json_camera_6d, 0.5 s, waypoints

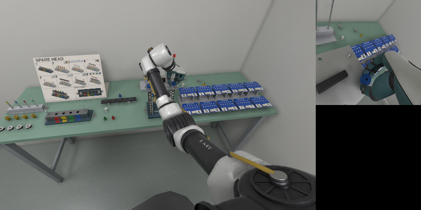R 85 -121 776, -2 70 72, 80 -43 43, 20, tips 15 27 124, 24 63 126, 6 63 125, -10 41 57, -22 41 51. Base. Head -28 45. Camera 713, 0 -70 -71
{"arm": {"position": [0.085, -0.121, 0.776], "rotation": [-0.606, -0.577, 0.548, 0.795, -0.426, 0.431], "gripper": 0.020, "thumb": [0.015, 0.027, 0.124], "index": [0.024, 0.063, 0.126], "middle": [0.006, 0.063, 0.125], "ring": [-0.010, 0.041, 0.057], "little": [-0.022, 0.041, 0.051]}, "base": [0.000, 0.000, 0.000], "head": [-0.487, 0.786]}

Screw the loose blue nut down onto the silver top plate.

{"arm": {"position": [0.084, -0.121, 0.776], "rotation": [-0.197, -0.700, 0.687, 0.980, -0.140, 0.138], "gripper": 0.005, "thumb": [0.018, 0.041, 0.120], "index": [0.023, 0.055, 0.123], "middle": [0.006, 0.058, 0.123], "ring": [-0.010, 0.043, 0.056], "little": [-0.021, 0.041, 0.051]}, "base": [0.000, 0.000, 0.000], "head": [-0.487, 0.787]}
